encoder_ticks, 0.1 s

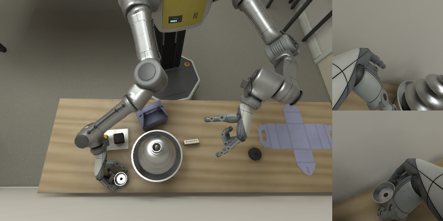R joints 88 13 126 74 -27 -68 -32, 771 -466 18, 54 60 -59, 72 -69 -5, 36, tips 13 15 134, 16 87 135, 7 47 80, -11 44 71. L joints 71 30 -37 77 -114 57 -111, 736 -95 263, -3 -79 -61, -100 -1 6, 73, tips 9 10 133, 16 -112 134, 7 -47 80, -11 -44 72. Torso joints 601. Camera 819 -304 845, -34 13 -93, 27 96 4
3046,2201,3482,2892,1735,1269,1686,36,13,15,134,16,87,135,7,47,80,-11,44,71,2861,2394,1624,2919,751,2698,790,73,9,10,133,16,-112,134,7,-47,80,-11,-44,72,601

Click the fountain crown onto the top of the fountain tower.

3047,2201,3482,2892,1735,1269,1686,32,13,16,134,16,82,135,7,47,80,-11,44,71,2861,2394,1624,2919,751,2698,790,73,8,10,133,16,-112,134,7,-47,80,-11,-43,71,601
